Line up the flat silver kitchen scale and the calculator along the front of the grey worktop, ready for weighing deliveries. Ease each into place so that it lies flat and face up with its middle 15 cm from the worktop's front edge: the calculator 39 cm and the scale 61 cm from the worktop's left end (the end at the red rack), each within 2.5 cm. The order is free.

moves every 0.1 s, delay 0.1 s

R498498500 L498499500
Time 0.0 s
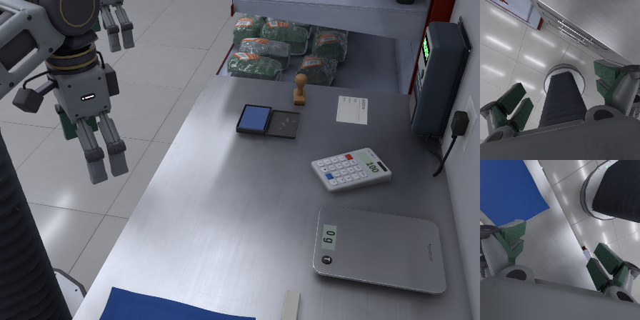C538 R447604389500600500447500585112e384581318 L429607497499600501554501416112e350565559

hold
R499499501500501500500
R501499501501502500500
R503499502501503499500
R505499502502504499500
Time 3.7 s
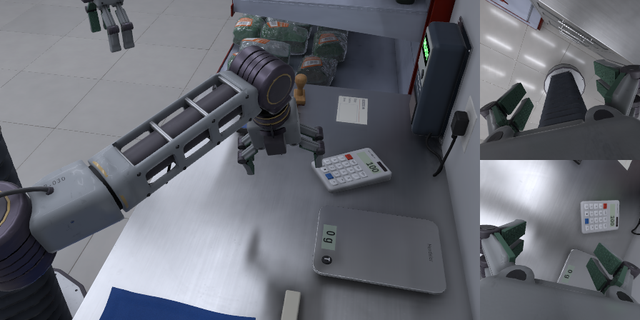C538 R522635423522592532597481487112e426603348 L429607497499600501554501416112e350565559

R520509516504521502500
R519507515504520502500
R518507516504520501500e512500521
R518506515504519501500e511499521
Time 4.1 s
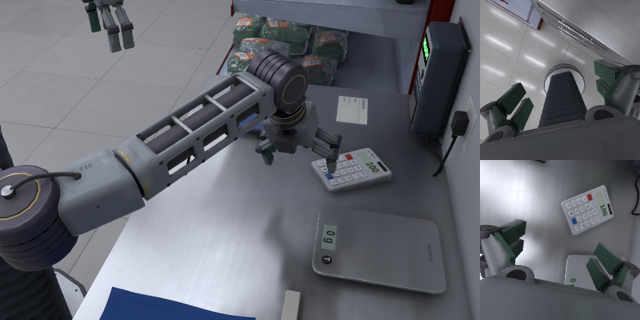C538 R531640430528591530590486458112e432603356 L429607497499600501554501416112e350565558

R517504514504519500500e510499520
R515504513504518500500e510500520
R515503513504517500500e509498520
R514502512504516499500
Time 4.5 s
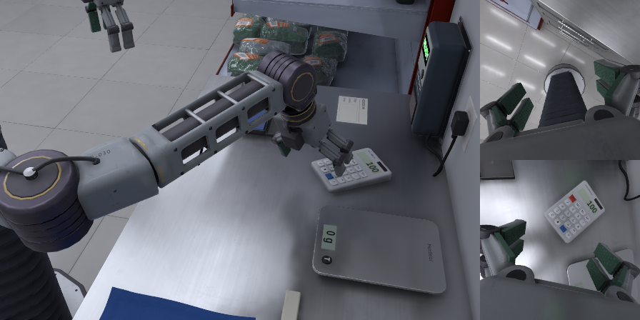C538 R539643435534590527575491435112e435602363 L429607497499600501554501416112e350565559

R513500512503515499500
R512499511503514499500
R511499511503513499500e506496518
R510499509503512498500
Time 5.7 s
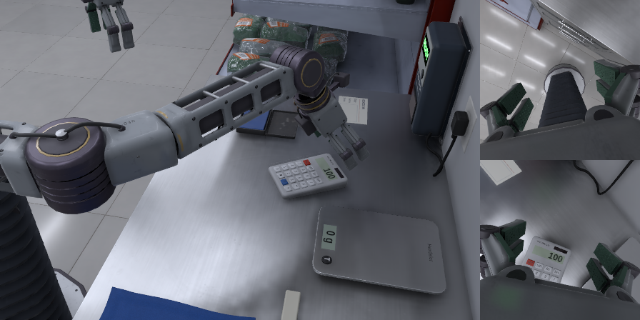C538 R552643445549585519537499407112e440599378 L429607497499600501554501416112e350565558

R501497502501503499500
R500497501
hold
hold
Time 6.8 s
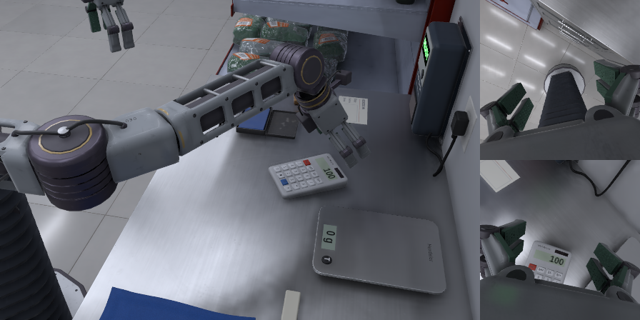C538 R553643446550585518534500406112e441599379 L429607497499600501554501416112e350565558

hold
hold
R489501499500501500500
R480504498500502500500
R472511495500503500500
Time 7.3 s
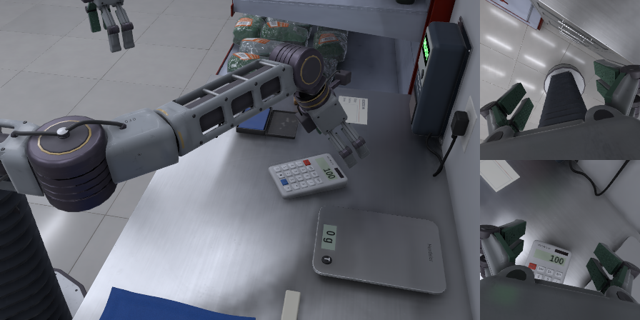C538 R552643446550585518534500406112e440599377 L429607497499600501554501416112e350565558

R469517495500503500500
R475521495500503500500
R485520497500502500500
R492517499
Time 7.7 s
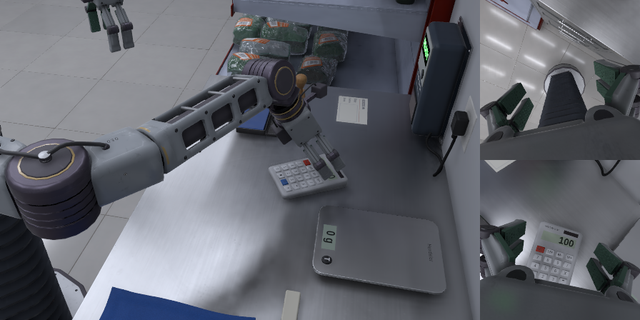C538 R541650444551585516530500405112e437601367 L429607497499600501554501416112e350565558

R495514501
R496510500
R496509499
R497505499
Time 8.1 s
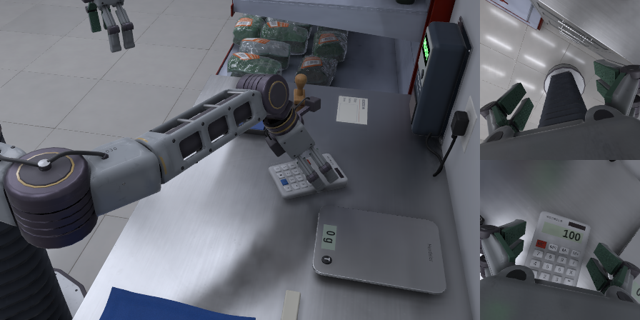C538 R539656444551585515529500404112e436603366 L429607497499600501554501416112e350565558

Re502497504
hold
R498497500500501500483
hold
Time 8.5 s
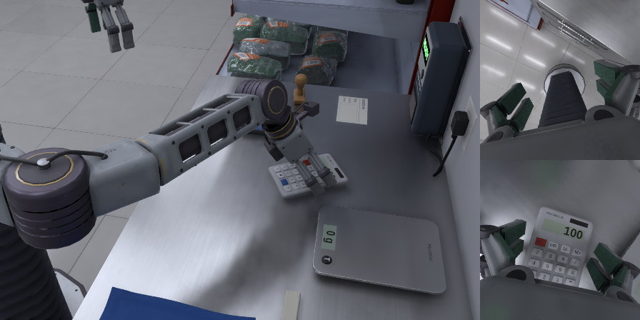C538 R539658444551585515529500404112e436603365 L429607497499600501554501416112e350566558

R498498500500500500500
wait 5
R499499500
hold
hold
R492499502500503500500
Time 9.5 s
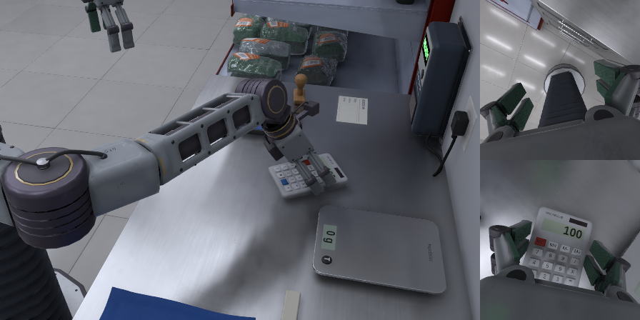C538 R539658444551585515529500404100e436603365 L429607497499600501554501416112e350566558

R483499504500505500500
R474499507500508500500
R468499509500510500500
R466499511499511500500
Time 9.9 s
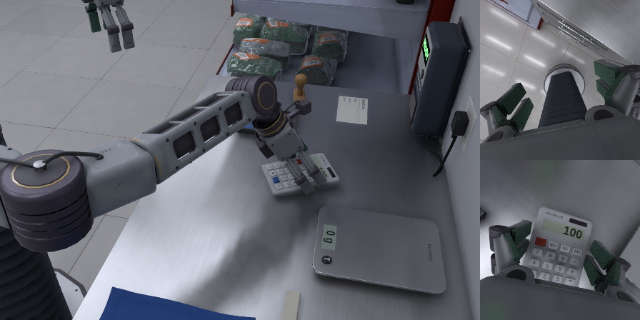C538 R533658445552585512522500402100e435603363 L429607497499600501554501416112e351566558

R466499511499511501500
R467499511500511501500
R466499512500511501500
R466499512499511500500
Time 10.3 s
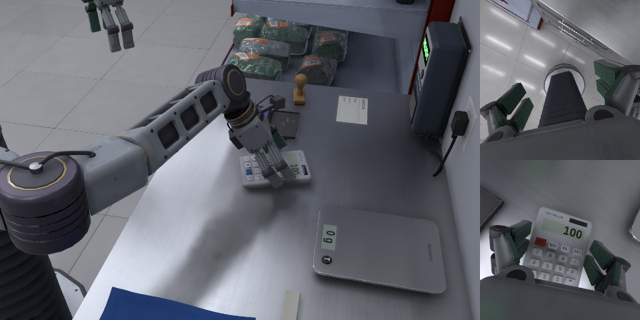C538 R520658449553585504507500400100e435602362 L429607497499600501554501416112e351566558

R467499513499511500500
R468499513499511500500
R470499513499510500500
R474500511500509500500
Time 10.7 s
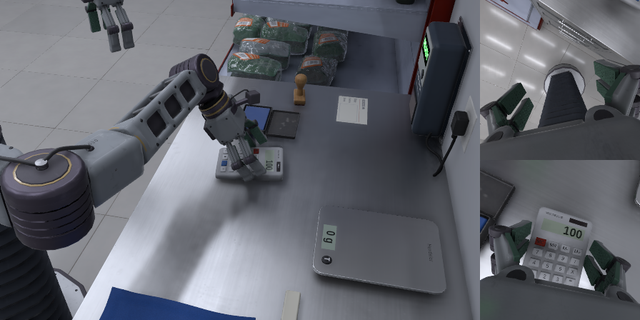C538 R507658455553585495491500400100e436603365 L429607497499600501554501416112e351566558

R479500508500507501500
R484500506499505501500
R488499505499504500512
R493499503
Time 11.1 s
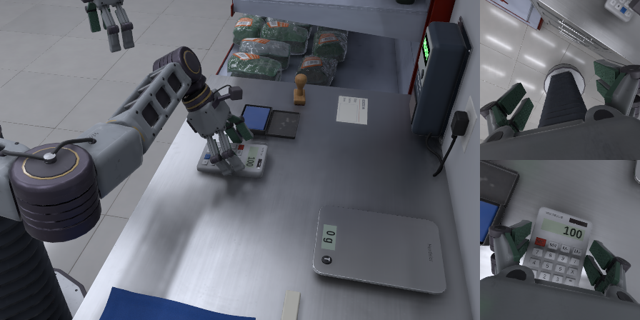C538 R499658458552585490480500402100e437603368 L429607497499600501554501416112e351566558

hold
hold
hold
hold
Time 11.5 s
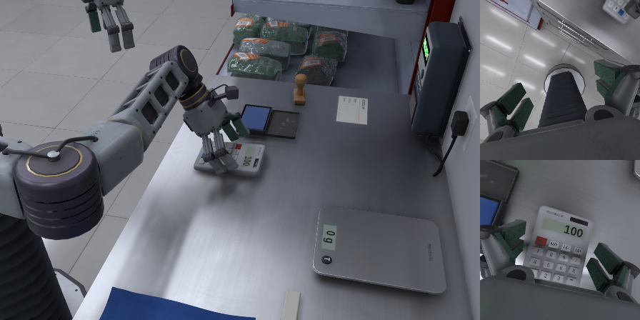C538 R497658459552585488479500402112e438603370 L429607497499600501554501416112e351566558

hold
R502490500
R506481499500500500460
R510471497501500500460
R515468493500500500460e500489499
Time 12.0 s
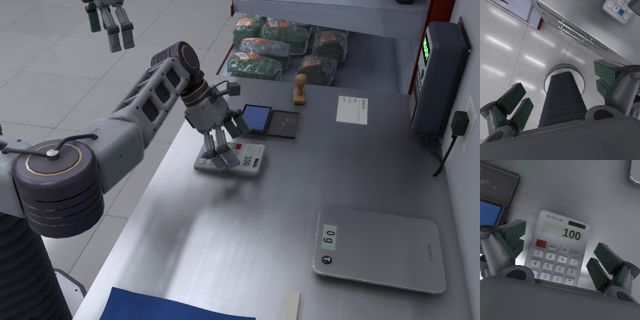C538 R499655459552585488479500402112e438602370 L429607497499600501554501416112e351566558

R525473483499500498460e499490496
R534482475499500495473e497495491
R540492467499500493500e495500487
R542497464499500491500
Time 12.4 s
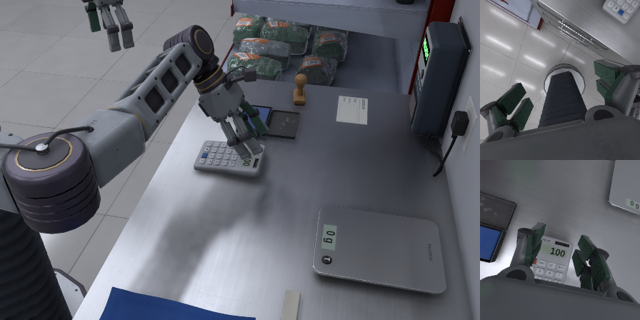C538 R509645452554583488479500402060e437599367 L429607497499600501554501416112e351565558

R542499463498500491500
R542500463498500491500
R542499464499500491500
R542499464499500491500
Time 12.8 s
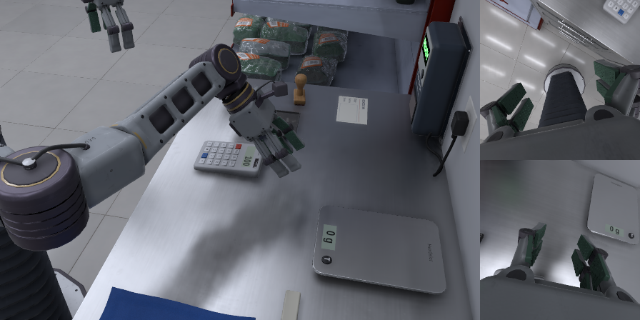C538 R527645437563576486479500402060e434600361 L429607497499600501554501416112e351565558

R542499464498500491500
R542499464498500491500e499500498
R542499464499499491500
R542498463499500491500
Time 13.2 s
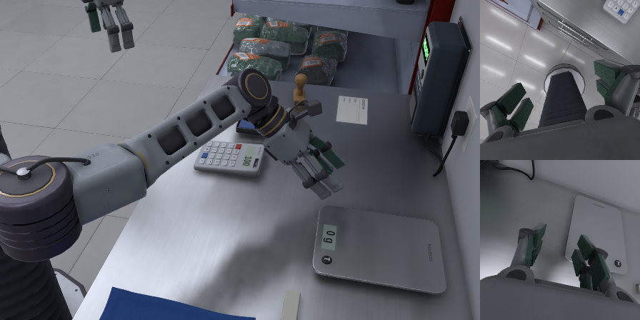C538 R545646422572568484479500402060e433601359 L429607497499600501554501416112e350565558

R542498463498500491500
R542498465498500491500
R542498464498499490500
R540499466499499491500
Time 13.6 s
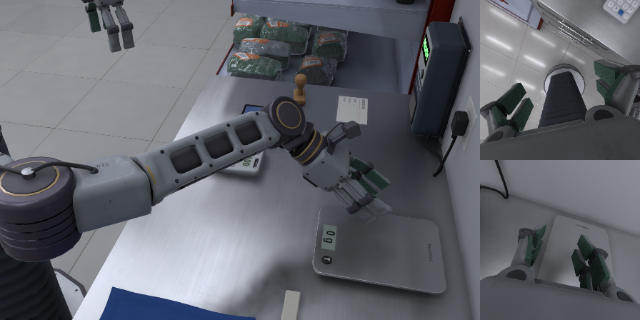C538 R563646406579559482478500402060e434602360 L429607497499600501554501416112e350565558

R533499470499500493500
R527498477499500495500
R521498481
R518498484
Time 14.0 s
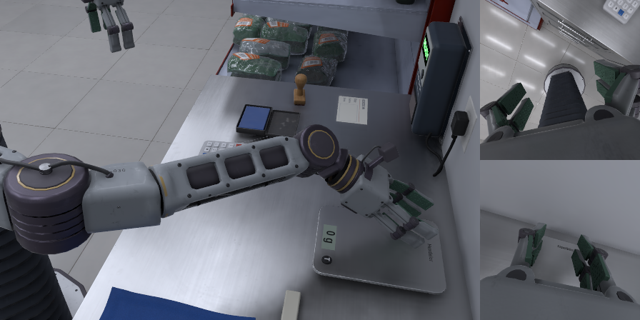C538 R578646393584551482479500402060e436605365 L429607497499600501554501416112e350565559

R515498487
R513498489
R507498494501500499500
hold
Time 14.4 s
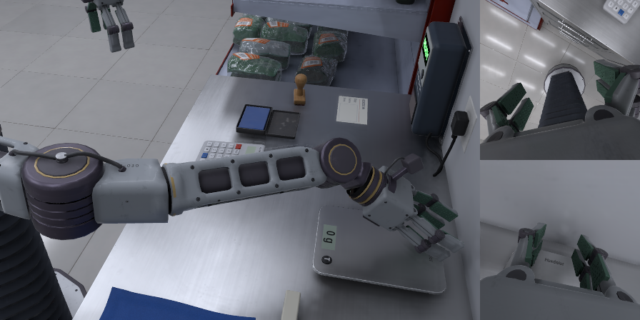C538 R586646386584551482479500402060e439606373 L429607497499600501554501416112e350565559

hold
hold
hold
hold
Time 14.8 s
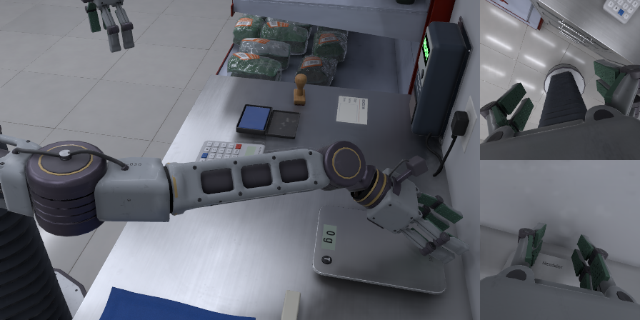C538 R587646386585550482479501402060e439606374 L429607497499600501554501416112e350565559

hold
R497497502
hold
hold
hold
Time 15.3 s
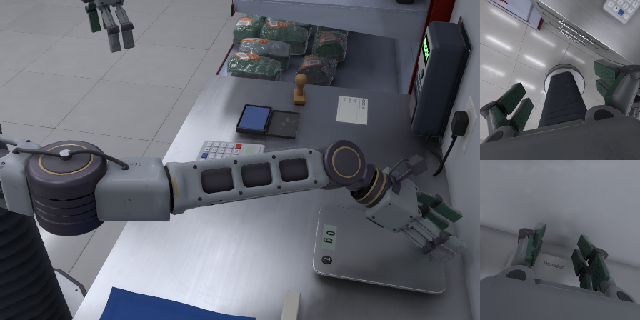C538 R586646386585550482479501402060e439606374 L429607497499600501554501416112e350565559

R498498500
R499500500
R500502500
R501502500499500499500
R501502499
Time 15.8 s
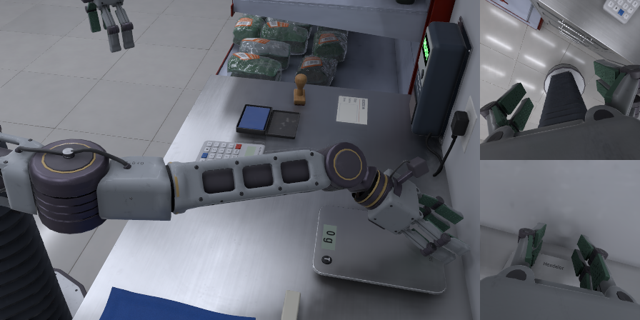C538 R587647386585550482479501402060e440606375 L429607497499600501554501416112e350565559

R501502499500500499500
R501502500500500499500
R500502500
R499503500500500499500
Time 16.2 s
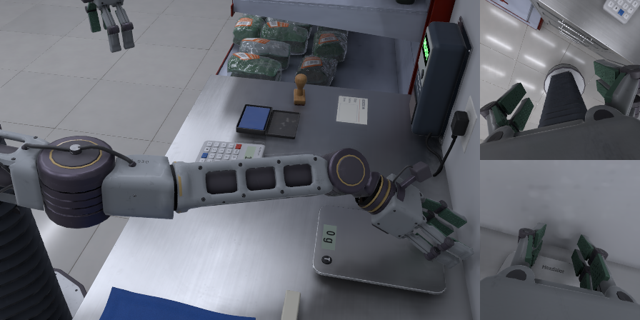C538 R589649386585549482479500402060e440608379 L429607497499600501554501416112e350565559

R499503500
R499503499500501499500
R498503500
R497503501500500499500
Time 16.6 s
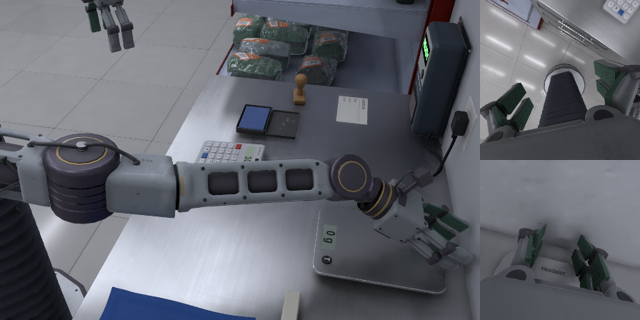C538 R590652385586548481478500402060e441609383 L429607497499600501554501416112e350565559

R496503500
hold
R494499501
R493498501500500501500
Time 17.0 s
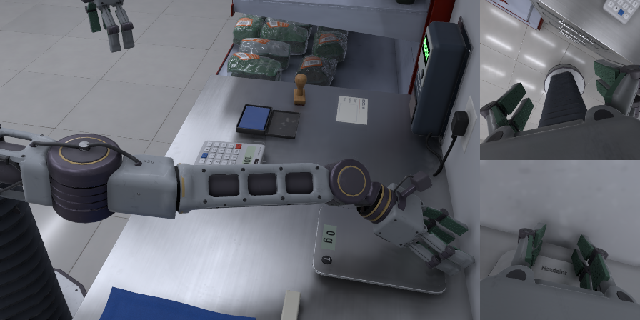C538 R591654385586548482479501402060e441610384 L429607497499600501554501416112e350565559

R493498501500500502500
R492499501500500503500
R492499501
R492499501501501502500
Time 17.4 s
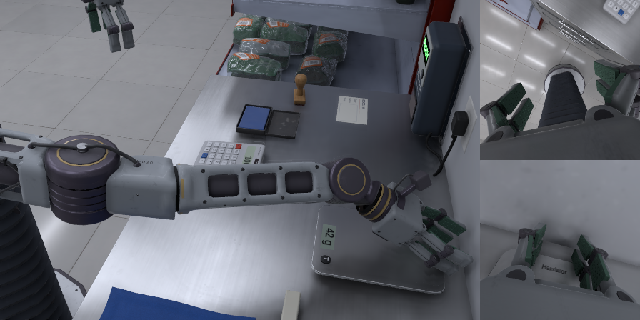C538 R590653385585549482479500402060e441610383 L429607497499600501554501416112e350565559

R492499502501501503500
R492499502501500503500
R492500502501500503500
R492500501
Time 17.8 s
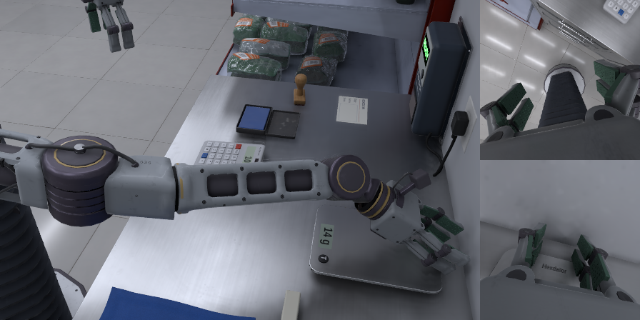C538 R589653386584552482479500402060e441609381 L429607497499600501554501416112e350565559

R491500501500500503500
R491500501500500503500
R492501501501500503500
R492501502501500503500
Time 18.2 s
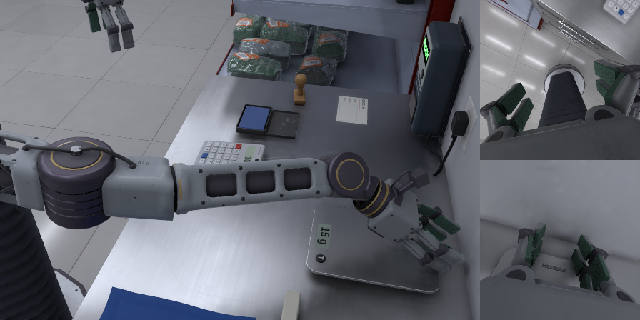C538 R587653386582554482479500402060e440608379 L429607497499600501554501416112e350565559

R492501502
R492501502500500502500
hold
hold
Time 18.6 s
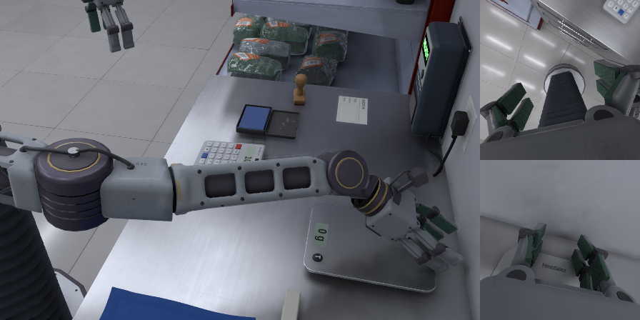C538 R586653386581556483479501402060e440608378 L429607497499600501554501416112e350565558

R493501501500500502500
R492501501500500504500
R490501501501500505500
R490501501501500505500
